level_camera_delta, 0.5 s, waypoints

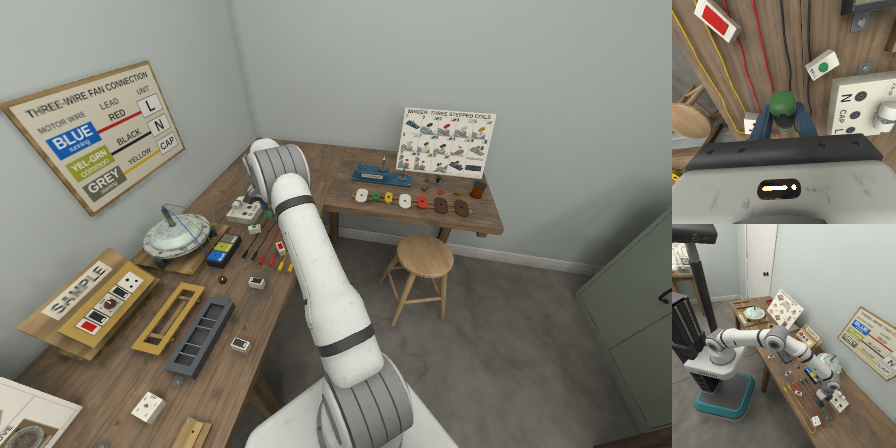R -243 641 762, 3 99 12, -96 0 26, 31. Base. Head -35 43. Camera 706, 0 68 74, 100 0 0

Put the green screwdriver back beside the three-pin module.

R495547482488500503497 B500500500
